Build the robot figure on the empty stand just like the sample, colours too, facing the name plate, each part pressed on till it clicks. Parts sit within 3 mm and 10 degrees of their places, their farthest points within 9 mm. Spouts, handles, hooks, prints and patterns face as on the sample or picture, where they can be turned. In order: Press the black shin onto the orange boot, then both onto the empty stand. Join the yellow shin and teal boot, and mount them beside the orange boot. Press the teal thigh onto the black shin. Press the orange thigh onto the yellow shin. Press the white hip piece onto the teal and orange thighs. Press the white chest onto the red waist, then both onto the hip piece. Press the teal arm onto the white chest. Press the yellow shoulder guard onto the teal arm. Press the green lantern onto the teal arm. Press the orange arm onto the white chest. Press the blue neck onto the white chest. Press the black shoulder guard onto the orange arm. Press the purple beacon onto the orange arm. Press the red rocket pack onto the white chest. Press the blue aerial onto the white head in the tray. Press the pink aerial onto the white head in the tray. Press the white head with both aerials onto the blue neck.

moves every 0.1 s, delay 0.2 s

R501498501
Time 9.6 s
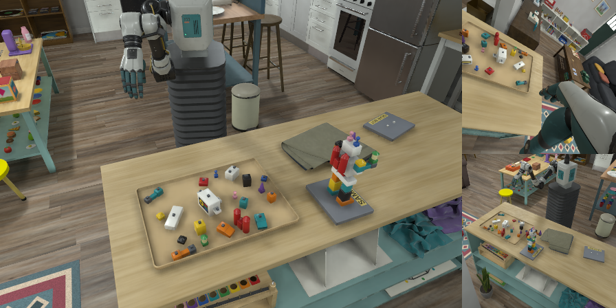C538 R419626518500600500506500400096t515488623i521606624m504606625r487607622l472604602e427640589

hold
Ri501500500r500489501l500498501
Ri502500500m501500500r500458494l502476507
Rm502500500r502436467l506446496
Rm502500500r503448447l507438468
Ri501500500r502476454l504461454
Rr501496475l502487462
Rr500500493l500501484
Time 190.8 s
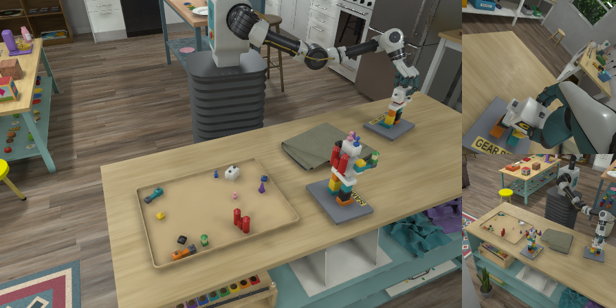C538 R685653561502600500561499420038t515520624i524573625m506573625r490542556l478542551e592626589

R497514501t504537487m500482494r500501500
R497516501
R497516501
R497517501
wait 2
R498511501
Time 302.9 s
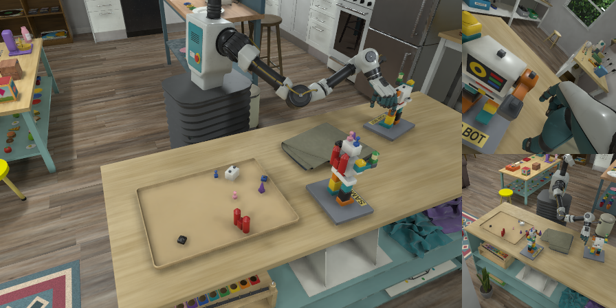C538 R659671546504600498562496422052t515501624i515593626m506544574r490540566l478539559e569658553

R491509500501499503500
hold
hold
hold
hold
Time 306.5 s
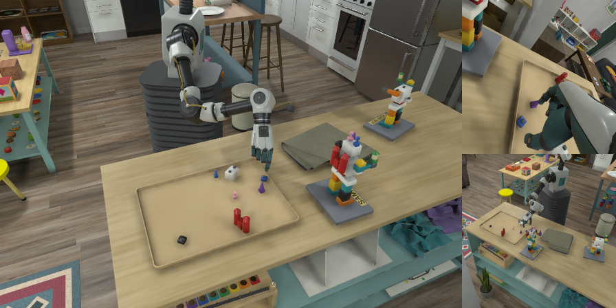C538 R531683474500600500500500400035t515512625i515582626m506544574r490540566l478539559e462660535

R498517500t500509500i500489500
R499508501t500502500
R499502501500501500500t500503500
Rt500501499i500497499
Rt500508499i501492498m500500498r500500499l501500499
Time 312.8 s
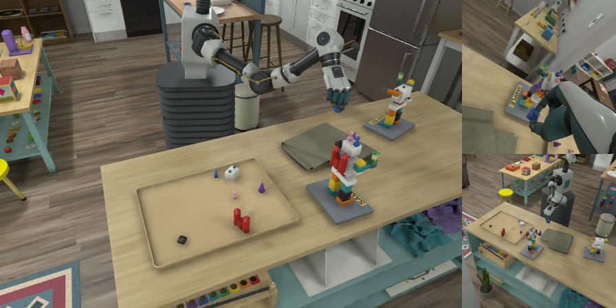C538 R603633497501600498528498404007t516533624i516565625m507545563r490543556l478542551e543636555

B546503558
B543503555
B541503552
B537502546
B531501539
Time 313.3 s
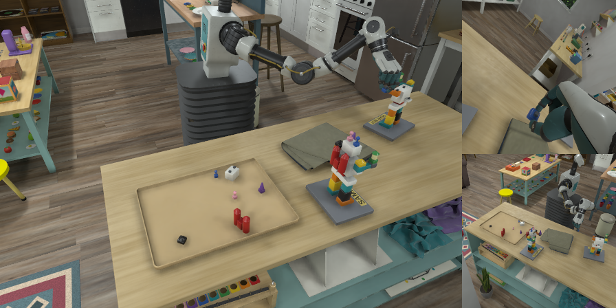C538 R655633534502600498548498412007t516533624i516565625m507545563r490543556l478542551e585636577

B525501532
B518501523
B511500515
hold
hold
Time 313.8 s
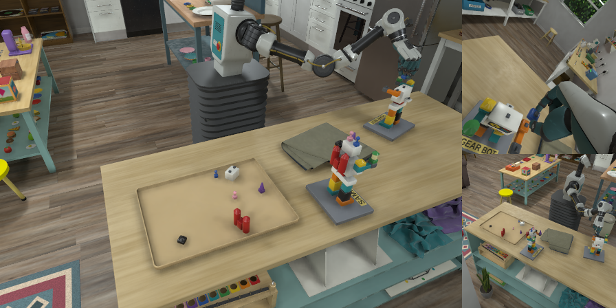C538 R679633557502600498557498418007t516533624i516565625m507545563r490543556l478542551e604636592

hold
hold
hold
hold
hold
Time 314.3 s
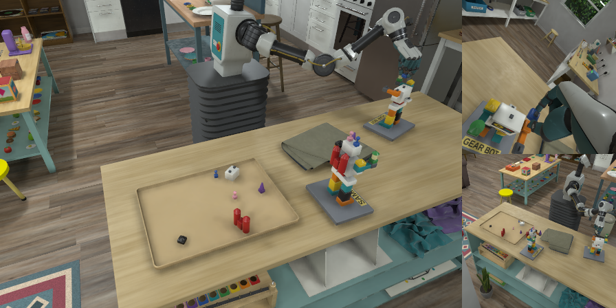C538 R679633557502600499557498418007t516533624i516565625m507545563r490543556l478542551e604636592

hold
R498498501
R503499504500497500500
R507501507500494500500
R510507509500492500500
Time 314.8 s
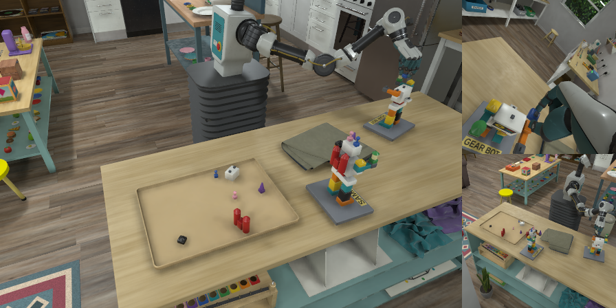C538 R679633557502600499558498419007t516533624i516565625m507545563r490543556l478542551e604636593

R511513510500491499500
R506517507
R501516503500497500500
R498509501
R498502500
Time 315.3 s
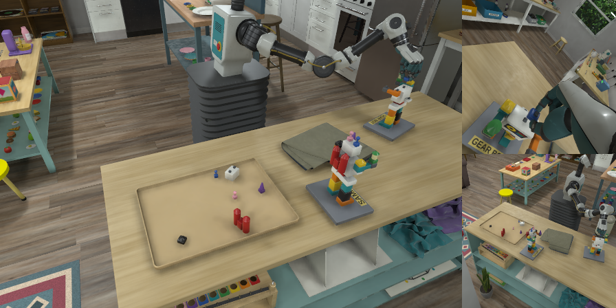C538 R684640561502600499567498426007t516533624i516565625m507545563r490543556l478542551e603640593

hold
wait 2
R498501501500499500500
R498503501500497500500
R498503501t500513496
R498501500
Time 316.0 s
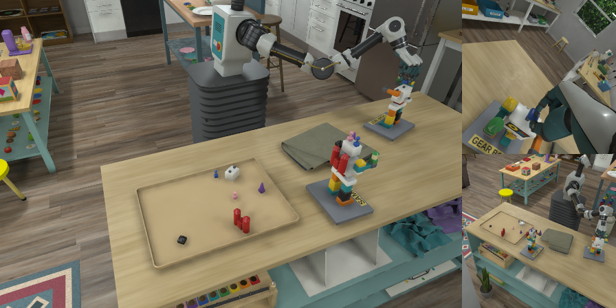C538 R684642561502600499568498426007t516533624i516565625m507545563r490543556l478542551e602641592

R498502500
R498503501
R498504501
R498504501
R499504501
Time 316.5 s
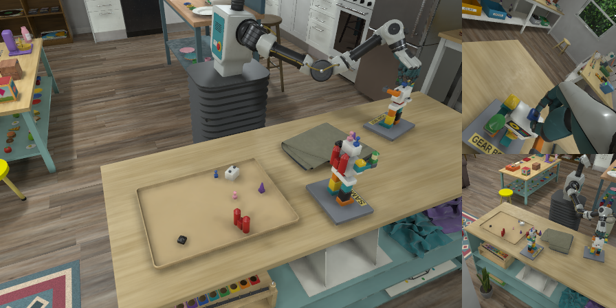C538 R684644560502600499569498428007t514533624i516565625m507545563r490543556l478542551e601643591

R499503501
hold
R498499500
Rt503512496
hold
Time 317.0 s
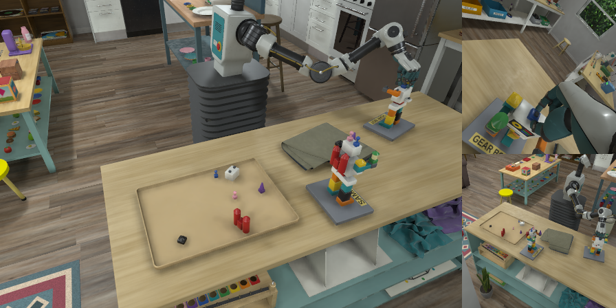C538 R684646561502600499569498428007t514533624i516565625m507545563r490543556l478542551e601644590

hold
Rt501507498i501493498
Rt499500500i500501500
Rt499498500i500502500
Rt499497500i500504500
hold
Ri500501500
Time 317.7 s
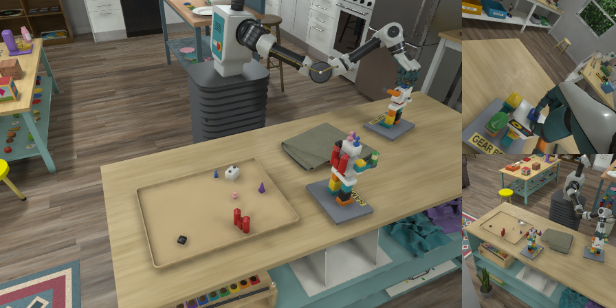C538 R684646560502600499569498428010t514531624i516567625m507545563r490543556l478542551e600644590

Rt501496500i500498500m500499505r500500503l500499501
Ri500499500m500499506r500499504l501498505
R498496501m500500507r500496505l500498504
R498494501i499500500m500500506r500498506l501499506
R500492501m500500505r500500504
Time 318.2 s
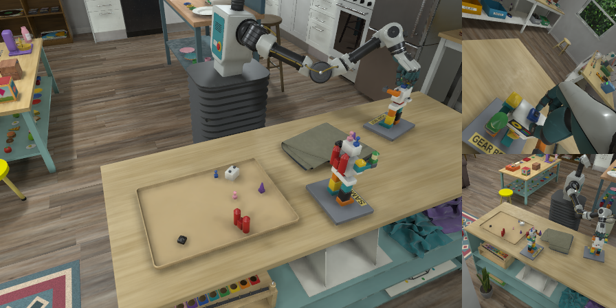C538 R684646560502600499569498428015t515526624i516568625m507544568r490541560l478540554e600644590

R502493502r500501503l501500504
R503494503r500500502l500500502
Rm499500501
Rr500499501
Rr500500501
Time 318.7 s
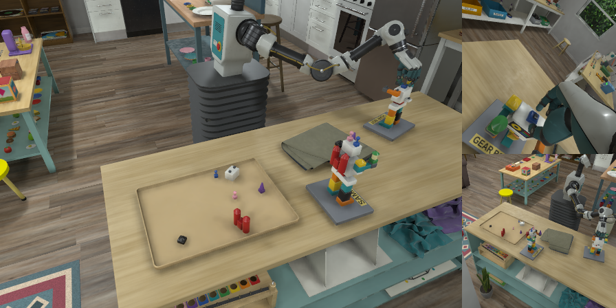C538 R685644561502600499569498428015t515526624i515568625m507544573r490541565l479539559e602642592

Rm500500501
Rt500505500i500496500
R498498500500500501500
Ri500496500
R498498500t500504500i500495500
Rt500503499i500496499
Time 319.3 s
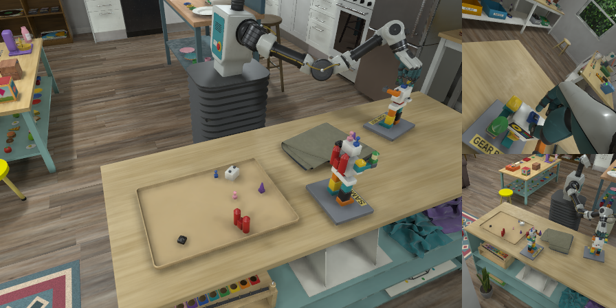C538 R685644561501600499569499428009t515530624i515565625m506543574r490540566l478539559e602642592

Rt501516495i502484495m500500498r500500498l500500499
Rt501511497i502489497m500500497r500500497l500500498
Rt501506499i501495499m500500497
R498500501i501495499m500500497r500500498l501500498
R498503501t501506498i501494498r500501498
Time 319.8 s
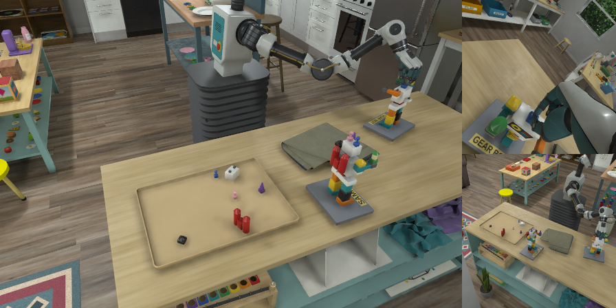C538 R685644561501600499569499428000t515536623i516557624m506543572r490540564l478539558e602642592

R498507501t500507497i501493497m500500498l501500498
R499511501t500508497i501492497m500500498r500501498l500501498
R499514501t500509497i501491497m500500497r499501498
R499516500t501510497i502490496r499501498l500501498
R499517500t501511497i502489496
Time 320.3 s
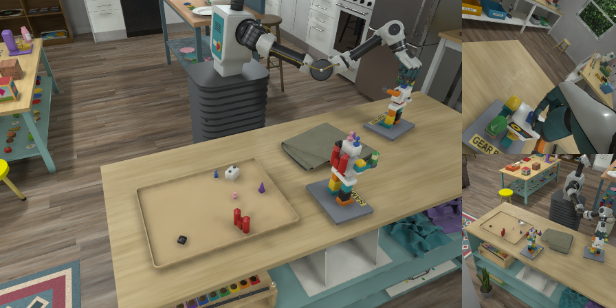C538 R684644561503600499569497428000t516536623i516558624m506544568r490541561l479540555e602643592

Rt501512496i502488495r500500499
Rt501513496i502486495
Rt501514495i502485494m500501499
Rt501515495i502484494
Rt502516494i503483493r500500499
R500514501t502517493i503482492
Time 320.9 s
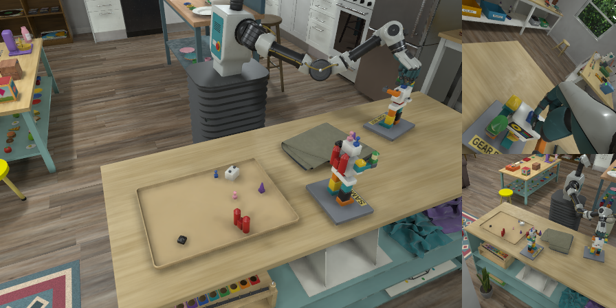C538 R684644561503600499569497428000t516537623i516558624m506544566r490542559l479541553e601643591

R500509501
R499506501t502519492i504480491m500500499l500500499
R499502501
R499500502t501521491i502478490m500500498r500501498
R500500504t499524490l500501499
Rt501525489
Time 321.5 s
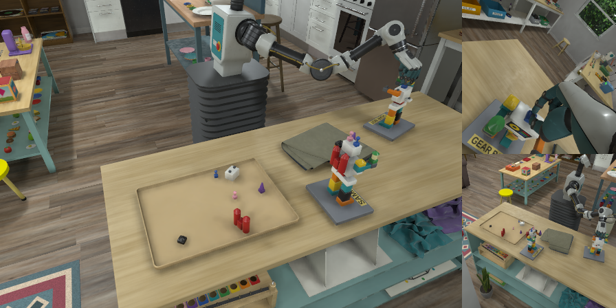C538 R684644560501600499568499427000t519535623i529556624m506545565r490542558l478541553e602642592

Rt505525489i499476488
hold
Rt505520492i501481491m500500499
Rt505516494i501485493r500501499l500500499
Rt504513496i501487495
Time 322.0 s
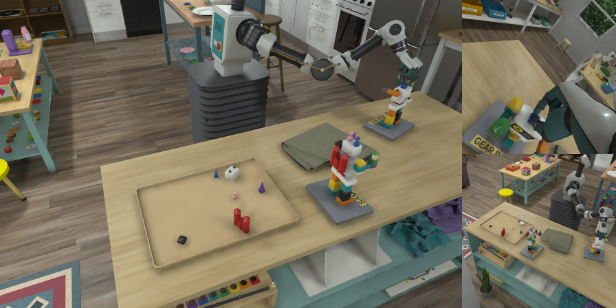C538 R685644561502600499569498428000t512536623i518557624m506545564r490543557l478542552e602642592

R498498501500500500500t504511496i502490496
R499498501
Rt502511496i501489496
hold
hold
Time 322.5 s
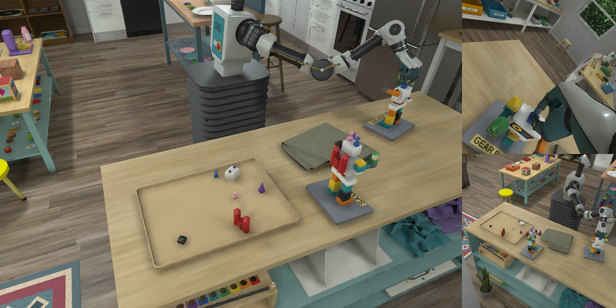C538 R685644561502600499569499428000t514536623i517558624m506545563r490543556l478542551e602642592

Rt502510497i501490496
Rt502504499i500496498m500500502r500498502l501499502
Rt501495501i499505501m500499505r500496505l501499503
Rt501490501i498509501m500499509r500497508l501499505
Rt501489502i499510502r500499507l500499504
Rt500491501i499506501m500500505
Rt500497500r500500502l500500502
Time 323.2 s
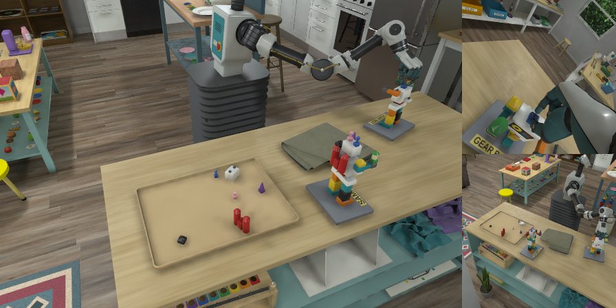C538 R685644561501600499569499428013t515527624i515567625m507543572r490540564l478540556e602642592

Rm500500502r500500502l500500502
Rt500501500r500500501
hold
R498496501l501500501
R498489500
R498478500
R498465500l500499501
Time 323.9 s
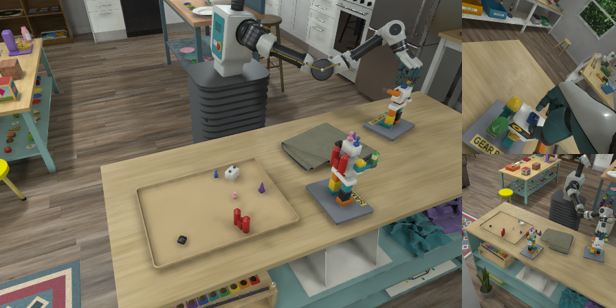C538 R685644561501600499569499428014t515526624i515568626m507543574r490540566l479540558e603641593

R499456501
R499452501
R499454502
R498462502
R497473501
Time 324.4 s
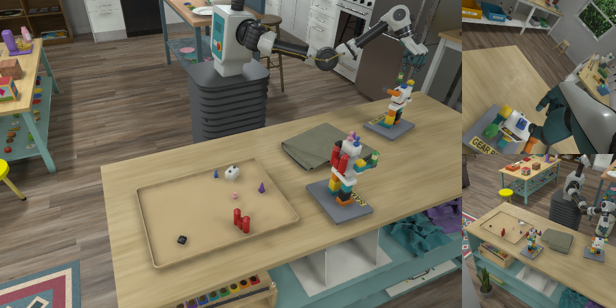C538 R685625561501600500569499428014t515526624i515568626m507543574r490540566l479539560e608625599

R497486500
hold
hold
hold
hold
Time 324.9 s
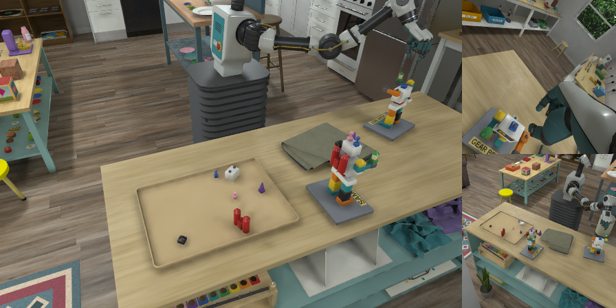C538 R685617561501600499569499428014t515526624i515568626m507543574r490540566l479539560e609619601

hold
R498498501
hold
R498498502
hold
R498498501
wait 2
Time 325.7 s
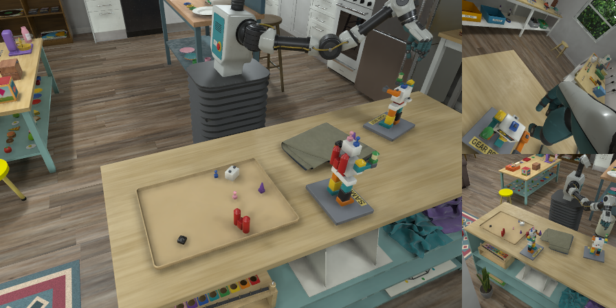C538 R685617561501600499569499428014t515526624i515568626m507543574r490540566l479539560e609619601

B499499497
B495495489
B490491478
B486487467
B481484456
B477480448
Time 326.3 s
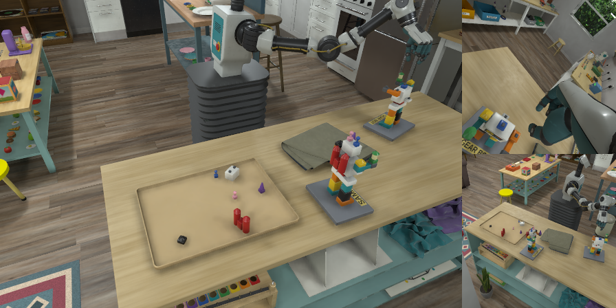C538 R677617546501600499565498424014t515526624i515568626m507543574r490540566l479539560e603619589

B474477441
B471476435
B468474428
B466472424
B466471422
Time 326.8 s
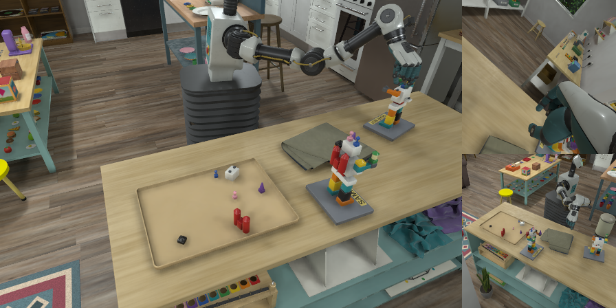C538 R637617492501600499545499411014t515526624i515568626m507543574r490540566l479539560e575619552

B465471420
B465472421
B465472422
B467473427
B470474431
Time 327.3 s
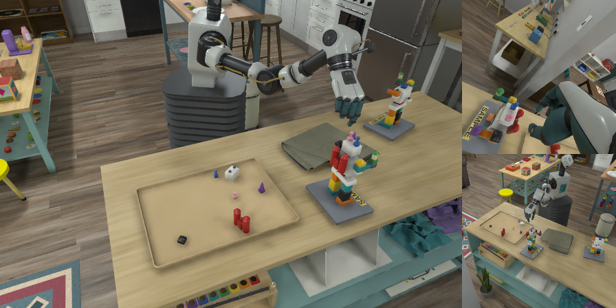C538 R569617439501600499517499401014t515526624i515568626m507543574r490540566l479539560e528619514

B472476437
B476480445
B480483454
B484486462
B488489472
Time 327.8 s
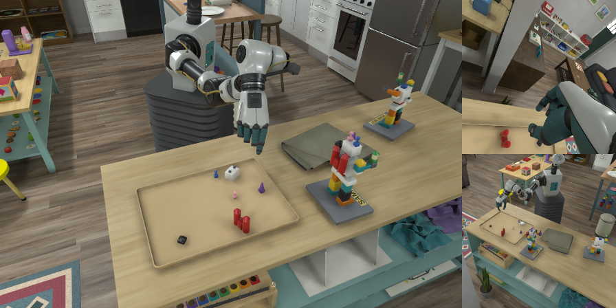C538 R508617413501600499494499400014t515526624i515568626m507543574r490540566l479539560e486619496

B493493482
hold
hold
hold
hold
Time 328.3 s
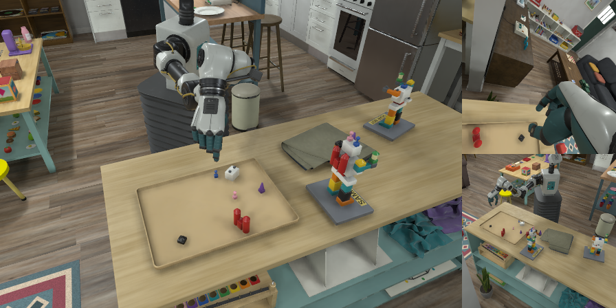C538 R492617409501600499489499401014t515526624i515568626m507543574r490540566l479539560e475619493

hold
hold
hold
hold
hold
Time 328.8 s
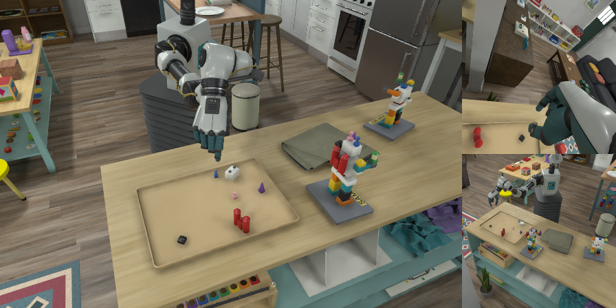C538 R492617409501600498489499401014t515526624i515568626m507543574r490540566l479539560e474619493

R496512498500502500500t500494500i500506500
R491526495500504499500
R488535492500505499500
R488537492500505499500
R486541492501506499500
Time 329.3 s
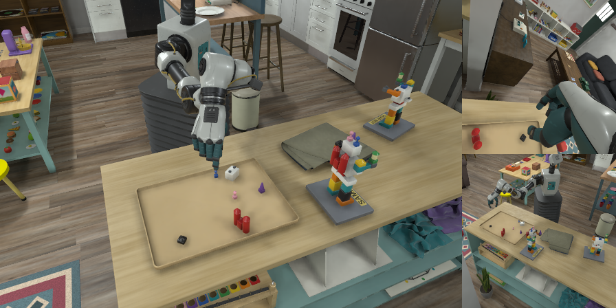C538 R490626407501600499484499401022t515521624i515573626m507543574r490540566l479539560e470626491

R483544493501506499500
R480547494500506500500
R478547495500506500500
R476546497500506500500
R475544498499506500500
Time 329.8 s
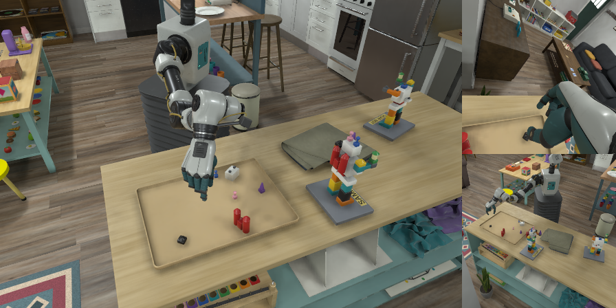C538 R480652402502600499473500404023t515520624i515573626m507543574r490540566l479539560e458641491

R474544501499506500500
R473544503500506501500
R472543505500505501500
R473541506501504501500
R477537507501503500500
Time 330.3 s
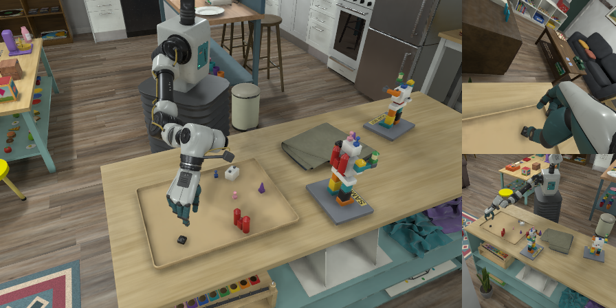C538 R469673402500600499465499406023t515520624i515573626m507543574r490540566l479539560e438653493

R483532507501503500500
R491525505
R496518503
R499509502
hold
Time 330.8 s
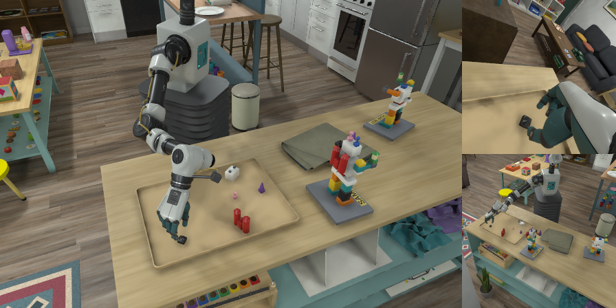C538 R461689404500600500461500408023t515520624i515573626m507543574r490540566l479539560e427656495

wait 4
R499497501
hold
hold
hold
R500506502
R500513503499499500500
R500518503
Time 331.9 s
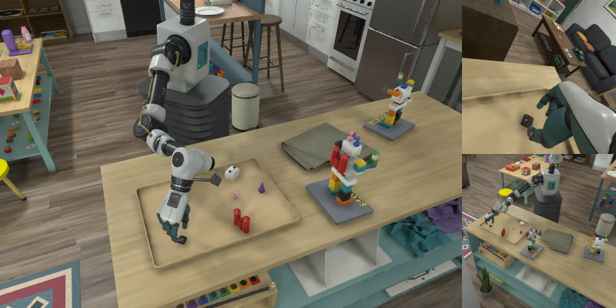C538 R461690404500600500461500408023t515520624i515573626m507543574r490540566l479539560e427657495

R500515502
R500509502500499500500
hold
hold
hold
